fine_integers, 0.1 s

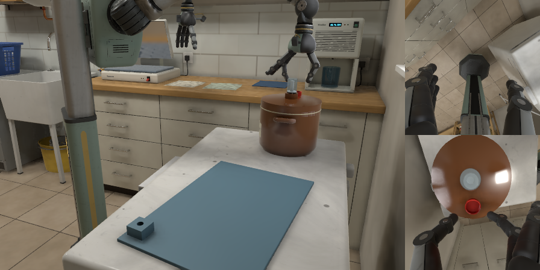R 580 -500 1091, -11 -7 -99, -58 82 1, 55, tips 0 -37 145, 23 103 129, 0 35 147, -23 102 129. L 406 59 1179, 0 0 -100, 0 -100 0, 126, tips 0 76 145, 23 -74 147, 0 -74 147, -23 -74 147. Base. Camera -224 -1373 1269, 42 85 -32, 90 -44 0
57965,-49960,109095,9102,-28749,509,5491,0,-3712,14486,2303,10277,12908,0,3548,14667,-2303,10240,12923,40593,5854,117885,-31394,-6,26,12610,0,7574,14486,2303,-7403,14656,0,-7403,14656,-2303,-7404,14655,0,0,0

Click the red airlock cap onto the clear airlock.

57980,-49965,108745,9110,-28743,511,5477,0,-3708,14467,2303,10271,12920,0,3417,14669,-2303,10249,12913,40662,5895,117853,-31409,-15,20,12610,0,7574,14486,2303,-7403,14656,0,-7403,14656,-2303,-7404,14656,-18,7,2
